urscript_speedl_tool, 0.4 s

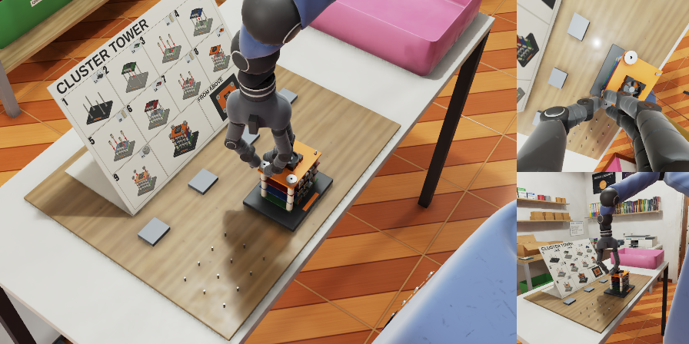R 6 953 787, 4 100 -1, 98 -4 -21, 3, tips 0 -13 177, 15 9 178, -15 16 181. Camera 1088, 0 78 62, 100 0 0

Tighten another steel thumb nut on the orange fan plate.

speedl(in_tool([0.000, 0.000, -0.010, 0.00, 0.00, -0.03]), a=5)
rq_move(255)
set_thumb([0.000, -0.017, 0.008])
set_index([0.000, 0.007, 0.001])
set_middle([0.000, 0.027, 0.010])
